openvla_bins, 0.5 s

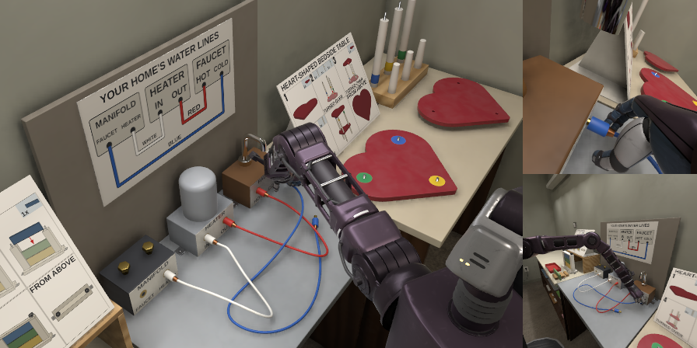R 60 30 1536, -21 60 77, 69 -47 55, 33, tips 13 16 104, 20 62 105, 5 62 105, -8 34 56, -18 33 49. Base. Camera 1056, 0 -76 -65

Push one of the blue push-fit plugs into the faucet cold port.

126 117 126 121 132 118 106 128 128 128 128 128 128 128 128 128 128 128 128 128 128 128 128 128 128
